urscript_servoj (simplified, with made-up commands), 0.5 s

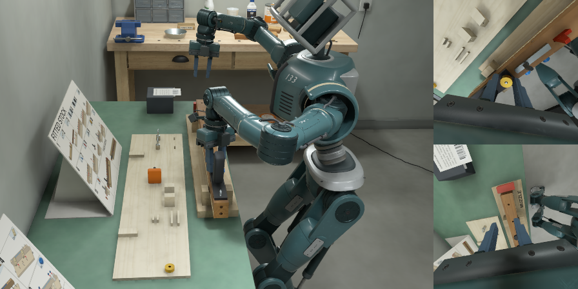R joints 115 75 -92 118 -73 99 -44, 373 -312 1082, 8 9 -99, -100 1 -8, 35. L joints 101 54 -95 125 -84 96 -165, 361 215 987, 0 11 -99, -82 -56 -6, 32. Torso joints 380. Base. Camera 489 1491 1733, -9 -88 -47, -100 8 3
right: servoj([2.0154, 1.3024, -1.6075, 2.0599, -1.2722, 1.7332, -0.7668])
right: rq_move(174)
left: servoj([1.7698, 0.9480, -1.6565, 2.1863, -1.4649, 1.6672, -2.8791])
left: rq_move(181)
set_torso([0.380])
set_base([0.000, 0.000, 0.0000])

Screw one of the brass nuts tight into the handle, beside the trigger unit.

left: servoj([1.7867, 0.9454, -1.6771, 2.1884, -1.4658, 1.6593, -2.4886])
set_base([0.000, 0.000, 0.0001])
